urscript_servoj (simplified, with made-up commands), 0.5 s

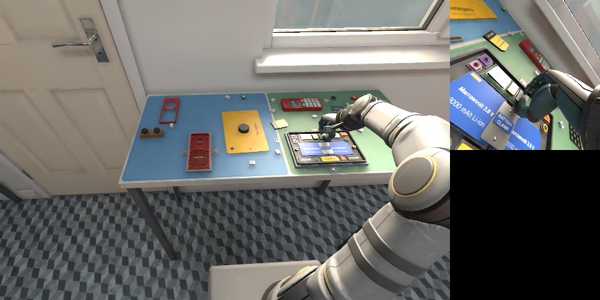R joints 64 25 41 97 3 31 -32, 521 -198 813, 0 0 -100, 100 0 0, 3, tips 15 28 90, 15 50 90, 5 36 62. Torso joints 355. Base. Head -3 48. Camera 17 154 1326, 67 -4 -74, -5 -100 0
servoj([1.1215, 0.4381, 0.7228, 1.6898, 0.0480, 0.5420, -0.5637])
rq_move(245)
set_thumb([0.015, 0.028, 0.090])
set_index([0.015, 0.050, 0.090])
set_middle([0.005, 0.036, 0.062])
set_torso([0.355])
set_base([0.000, 0.000, 0.0000])
set_head([-0.0532, 0.8385])

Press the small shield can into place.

servoj([1.1203, 0.4276, 0.7219, 1.6757, 0.0500, 0.5665, -0.5593])
rq_move(235)
set_thumb([0.014, 0.026, 0.091])
set_index([0.014, 0.053, 0.092])
set_middle([0.005, 0.037, 0.062])
set_head([-0.0560, 0.8386])
